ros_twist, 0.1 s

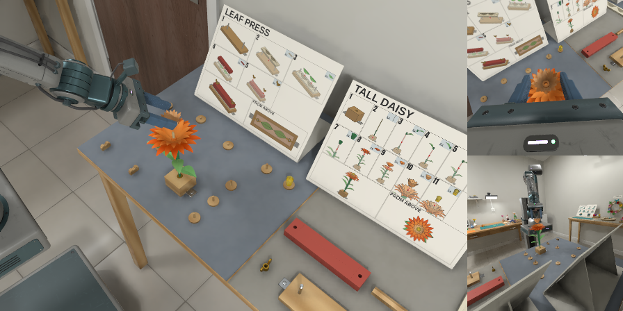R 519 -176 1080, 70 -31 -64, -40 -92 1, 53. Camera 174 -798 1793, 41 47 -78, 76 -65 0

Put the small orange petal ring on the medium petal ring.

twist: {linear: {x: 0.000, y: 0.000, z: 0.000}, angular: {x: 0.00, y: 0.00, z: 0.00}}
gripper: {position: 0.047}
